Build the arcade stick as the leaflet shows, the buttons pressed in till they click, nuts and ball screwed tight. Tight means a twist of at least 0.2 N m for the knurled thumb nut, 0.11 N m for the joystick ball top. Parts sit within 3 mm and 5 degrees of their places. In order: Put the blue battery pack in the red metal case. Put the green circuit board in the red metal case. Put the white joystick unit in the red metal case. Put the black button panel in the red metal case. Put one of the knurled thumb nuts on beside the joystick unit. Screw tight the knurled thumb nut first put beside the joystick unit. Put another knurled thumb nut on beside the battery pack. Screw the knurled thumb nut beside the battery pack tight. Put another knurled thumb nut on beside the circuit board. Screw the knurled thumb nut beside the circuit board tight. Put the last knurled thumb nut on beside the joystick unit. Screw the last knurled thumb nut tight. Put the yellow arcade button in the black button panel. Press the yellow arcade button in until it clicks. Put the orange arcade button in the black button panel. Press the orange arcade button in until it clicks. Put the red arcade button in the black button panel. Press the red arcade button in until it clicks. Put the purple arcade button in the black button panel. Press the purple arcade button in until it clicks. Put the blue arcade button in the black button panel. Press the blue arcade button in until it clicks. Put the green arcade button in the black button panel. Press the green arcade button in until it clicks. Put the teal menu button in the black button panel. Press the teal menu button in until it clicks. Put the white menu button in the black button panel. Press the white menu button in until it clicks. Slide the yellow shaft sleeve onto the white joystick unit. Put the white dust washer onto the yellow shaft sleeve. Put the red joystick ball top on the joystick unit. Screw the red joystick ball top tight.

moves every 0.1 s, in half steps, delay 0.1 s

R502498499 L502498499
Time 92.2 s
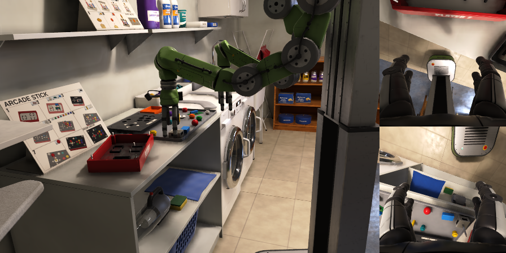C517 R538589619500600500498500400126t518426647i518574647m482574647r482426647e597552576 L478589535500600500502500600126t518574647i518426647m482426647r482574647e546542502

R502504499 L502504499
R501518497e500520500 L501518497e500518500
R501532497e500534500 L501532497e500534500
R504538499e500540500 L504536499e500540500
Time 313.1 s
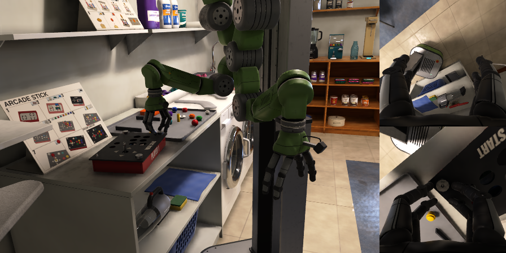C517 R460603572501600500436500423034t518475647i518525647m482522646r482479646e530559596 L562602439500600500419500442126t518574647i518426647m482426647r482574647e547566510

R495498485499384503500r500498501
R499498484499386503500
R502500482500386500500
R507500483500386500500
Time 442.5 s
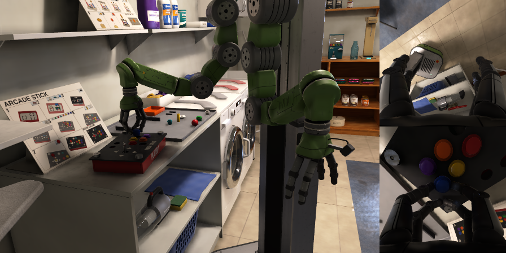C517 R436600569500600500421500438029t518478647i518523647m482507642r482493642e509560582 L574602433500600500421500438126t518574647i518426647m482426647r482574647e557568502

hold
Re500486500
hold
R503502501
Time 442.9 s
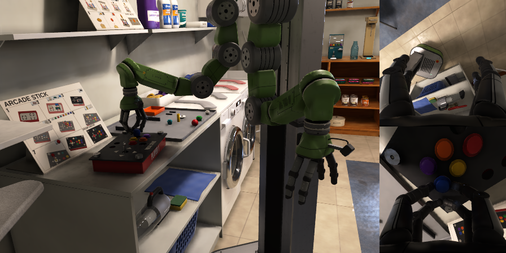C517 R436600570500600500422500438029t518478647i518523647m482507642r482493642e509559582 L574602433500600500421500438126t518574647i518426647m482426647r482574647e557568502

R501504502500500500500
R501508504
R503510503
R503510501
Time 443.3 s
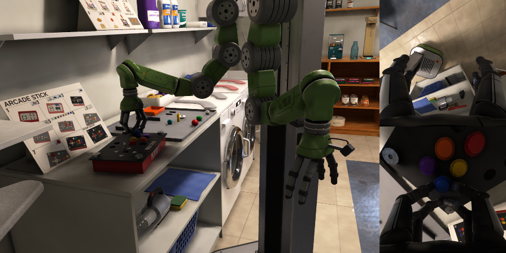C517 R436602570500600500421500438029t518478647i518523647m482507642r482493642e509560583 L574602433500600500421500438126t518574647i518426647m482426647r482574647e557568502

R502508499
R502506499
hold
hold
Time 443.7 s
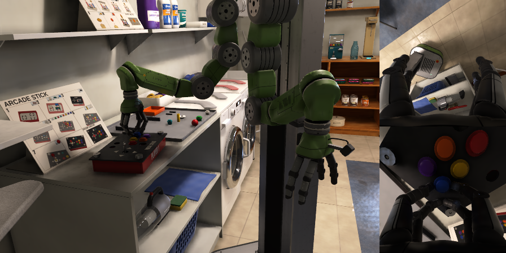C517 R436604570500600500422500438029t518477647i518523647m482507642r482493642e509560583 L574602433500600500421500438126t518574647i518426647m482426647r482574647e557568502

Rt500509497i500487496r500501500
R501500502t500503499i500495499m500499500
R501502502t500499500i500501500m500501500r500499500
Rt500499500m500502500
R503502501t500499500i500502500m500502500r500498500
Rt500498500i500503500m500503500r500497500
Rt500496500i500505500m500504500r500495500
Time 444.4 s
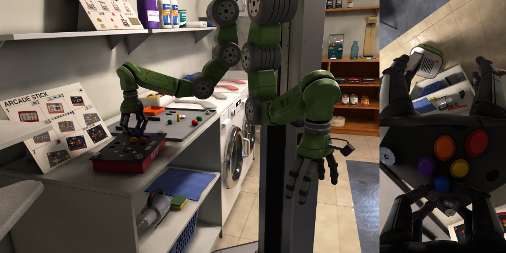C517 R436604570500600500422500438033t518476647i518524646m482509642r482491642e509560583 L574602433500600500421500438126t518574647i518426647m482426647r482574647e557568502

Rt500495500i500505500
Rt500495500i500505500
hold
R503500501i500503501
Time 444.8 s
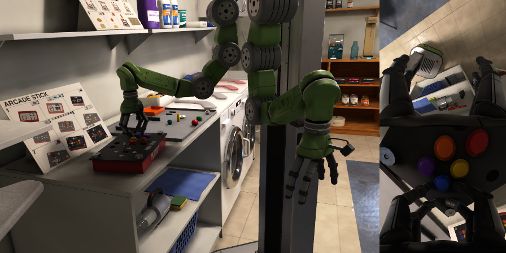C517 R436604570500600500422500438041t518471646i518528646m482512642r482487642e509560583 L574602433500600500421500438126t518574647i518426647m482426647r482574647e557568502

R504492499
R504486499
R504488499t500502500i500499500m500506502r500494502
Rt500503500i500496500m500510503r500491503
Rt500503500m500510504r500490504
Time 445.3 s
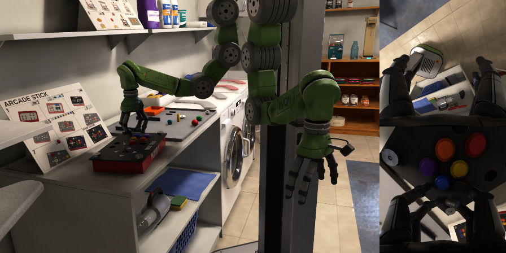C517 R436602570500600500422500438042t518471646i518530647m482515643r482484643e510560583 L574602433500600500421500438126t518574647i518426647m482426647r482574647e557568502

Rm500508503r500493503
Rt500502500i500497500m500500502r500500502
Rt500505500i500495500m500496501r500504501
R501500502i500495500m500495500r500505500
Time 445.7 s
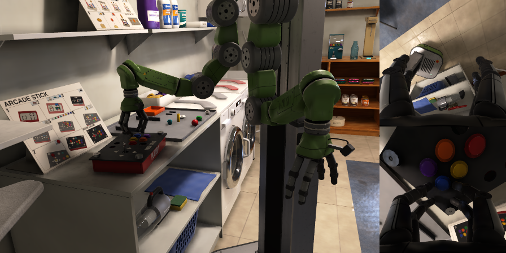C517 R436602569500600500422500438035t518475646i518525647m482523647r482477647e510560583 L574602433500600500421500438126t518574647i518426647m482426647r482574647e557568502

R501502502t500505500i500495500m500496500r500504500
R503502501t500504500i500495500
R502504499t500503499i500495498m500494498r500505498
R502508499t500509497i500486495m500485495r500515495
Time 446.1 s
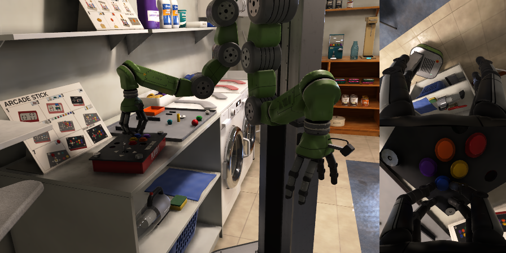C517 R436602570500600500422500438023t518481646i518519647m482518647r482482647e510560583 L574602433500600500421500438126t518574647i518426647m482426647r482574647e557568502

R503510501t500501500i500498499m500498499r500502499
R503514503t500505499i500492498m500496499r500504499
Rt500507498i500490497m500497499r500503499
Rt500508498i500489497m500494498r500506498
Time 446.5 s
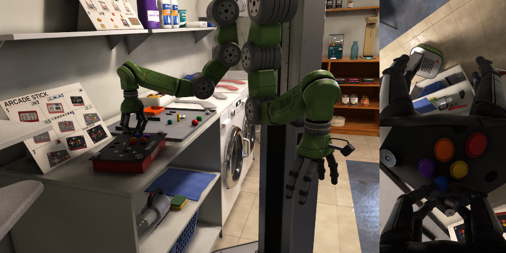C517 R436603569500600500421499438021t518482646i518518645m482510644r482490644e509560583 L575602433500600500421500438126t518574647i518426647m482426647r482574647e557567502

R503502503501500497500i500487497m500494498r500506498
R503494501i500488497m500497499r500503499
R503494501t500505498i500489497m500501500r500499500
Rt500503499i500492497m500503501r500497501
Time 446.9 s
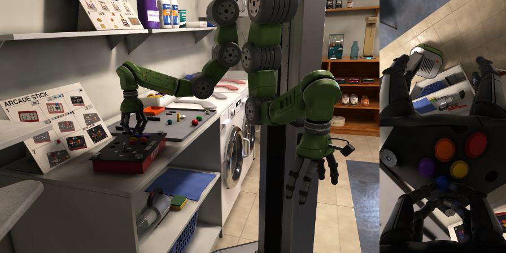C517 R436603569501600500421501438019t518483646i518518647m482507643r482493643e509560583 L574602433500600500421500438126t518574647i518426647m482426647r482574647e557568502

Rt500502500i500494498m500504502r500496502
Rt500501500i500496499m500505502r500495502
Rt500500499i500497499m500505502r500495502
Rt500501500m500502501r500498501
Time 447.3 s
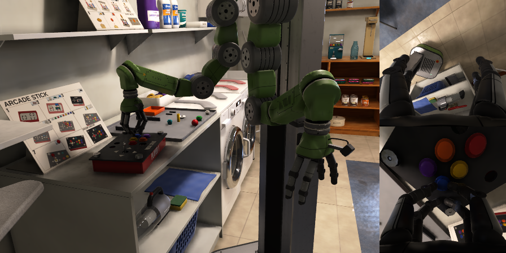C517 R436602569501600500421501438018t518483646i518517646m482511645r482488645e509560582 L574602433500600500421500438126t518574647i518426647m482426647r482574647e557568502

R505490509i500498500m500499500r500501500
R512474521500498500500t500500501i500499500m500498499r500502499
R524472551500496500500t500498500i500501500m500499499r500501499
R539488588500494500500t500494500i500506500m500507500r500493500
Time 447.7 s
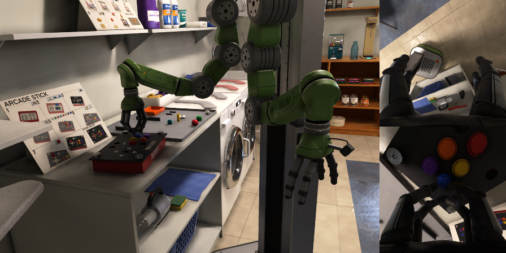C517 R438599573500600500422500437017t518484646i518516646m482511645r482488645e512558584 L574602433500600500421500438126t518574647i518426647m482426647r482574647e557568502

R548502613500492500500t500489500i500511500m500515501r500486501
R548506621500492500500t500488500i500513500m500517501r500483501
R546506626500492500500t500492500i500509500m500512501r500488501
R539506626502492499500m500507501r500493501
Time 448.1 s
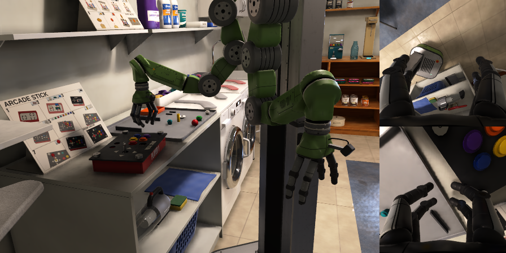C517 R448599597500600499426499433041t518471646i518528646m482526646r482474646e521559589 L574602433500600500421500438126t518574647i518426647m482426647r482574647e557568502

R539504626502490499500
R546506626502490499500
R555506621504492499500
R563504616504492499500
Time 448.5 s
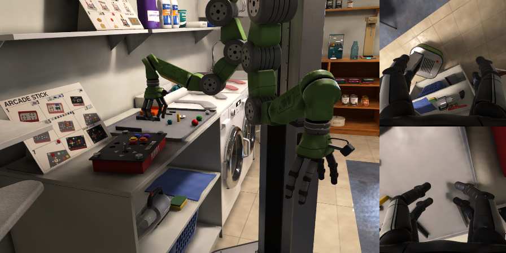C517 R457600624500600499430499428045t518469646i518531646m482530647r482470647e524558592 L574602433500600500421500438126t518574647i518426647m482426647r482574647e557568502

R576504609502492499500
R588504596502494499500
R603504577502494499500
R617504550504494499500
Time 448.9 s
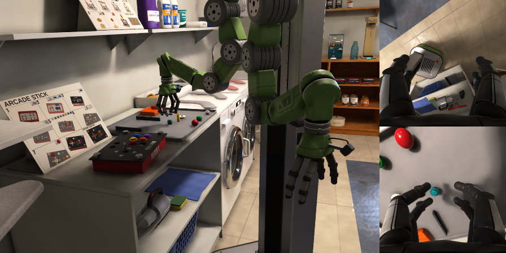C517 R474601646499600499434498425045t518469646i518531646m482530647r482470647e528557593 L574602433500600500421500438126t518574647i518426647m482426647r482574647e557568502

R619504543504492499500
R608504556502492499500
R587504561501494497500
R563504552501496497500
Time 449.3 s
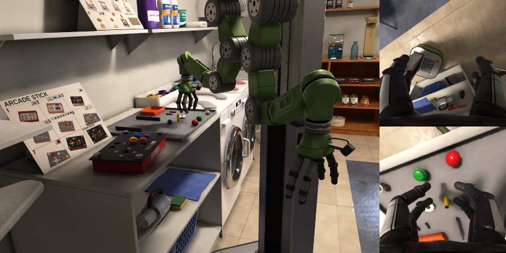C517 R498602657498600499439499421045t518469646i518531646m482530647r482470647e532556591 L575602433500600500421500438126t518574647i518426647m482426647r482574647e557568502

R535502534
R514500516
hold
hold
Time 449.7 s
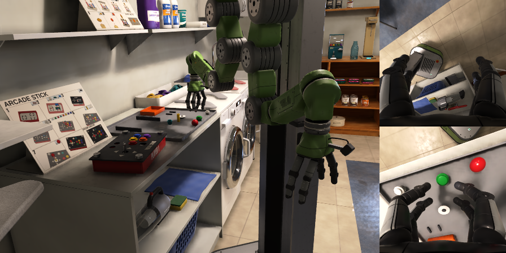C517 R504602663499600500440499420045t518469646i518531646m482530647r482470647e531556593 L574602433500600500421500438126t518574647i518426647m482426647r482574647e557568502

hold
hold
hold
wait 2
R499500498
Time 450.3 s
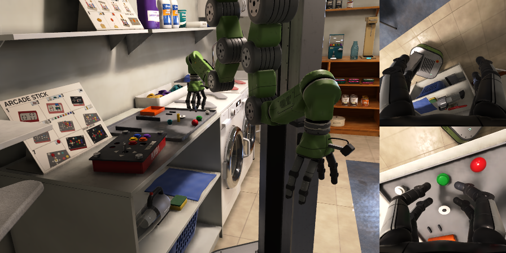C517 R504602663500600500440500420045t518469646i518531646m482530647r482470647e531556593 L574602433500600500421500438126t518574647i518426647m482426647r482574647e557568502

hold
R499500498
hold
hold
R498518501
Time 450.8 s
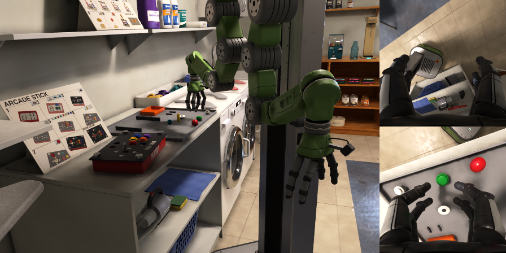C517 R504602663500600500440500420045t518469646i518531646m482530647r482470647e531556593 L574602433500600500421500438126t518574647i518426647m482426647r482574647e557568502

R496536501499498498500
R496544501
R498540501
R500534500
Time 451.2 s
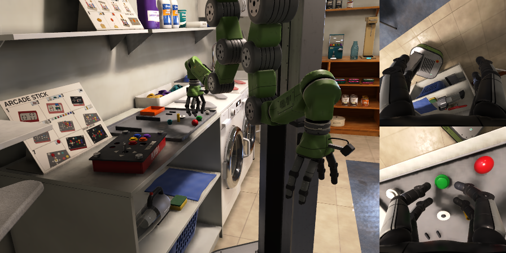C517 R503612663501600499440500420045t518469646i518531646m482530647r482470647e531559593 L574602433500600500421500438126t518574647i518426647m482426647r482574647e557568502

R500524500
R502514499
R502504499
hold
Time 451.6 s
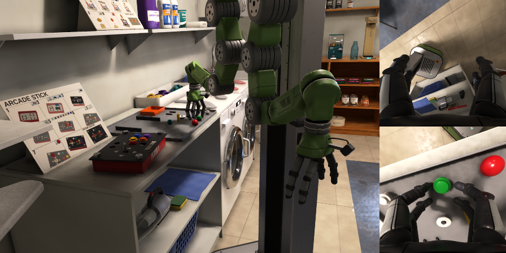C517 R503615663501600500440500420045t518469646i518531646m482530647r482470647e531560593 L574602433500600500421500438126t518574647i518426647m482426647r482574647e557568502

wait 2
Rt500505500i500495500m500494500r500506500
Rt500511500i500489500m500488500r500512500
Rt500512500i500488500m500487500r500512500
Rt500502500i500497500m500497499r500503499
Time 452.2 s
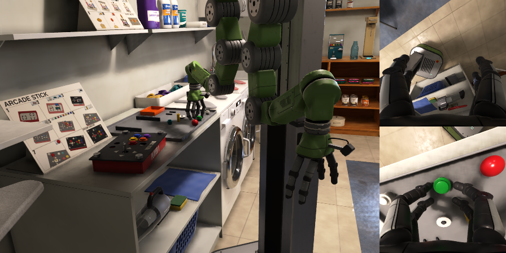C517 R503615663500600500440500420032t518477647i518524647m482523647r482477647e531560592 L574602433500600500421500438126t518574647i518426647m482426647r482574647e557568502

Rt500504498i500492497m500494497r500506497
Rt500509496i500485494m500490495r500511495
Rt500511496i500484494m500487495r500513495
Rt500513496i500483495m500489497r500511497
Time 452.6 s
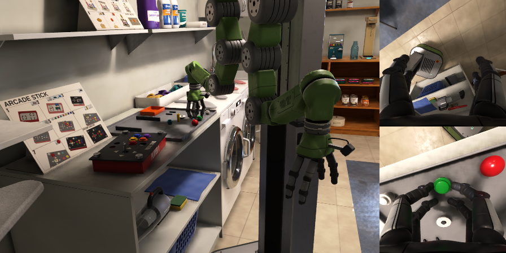C517 R503615663500600500440500420029t518477646i518522646m482513643r482487643e531560592 L574602433500600500421500438126t518574647i518426647m482426647r482574647e557568502

R499486498m500494499r500505499
R496460495
R479452476500486500500
R447462444500458500500
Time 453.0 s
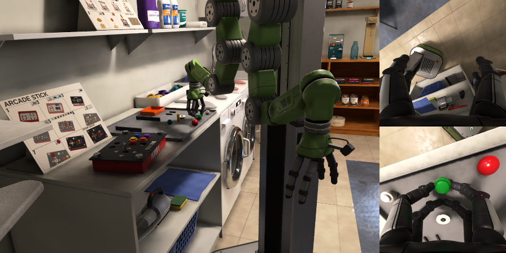C517 R502609662500600500441500419029t518478646i518523646m482507642r482493642e531558592 L574602433500600500421500438126t518574647i518426647m482426647r482574647e557568502

R419476433500442500500
R397484442498438501500
R387490455498440501500
R383490456498442501500
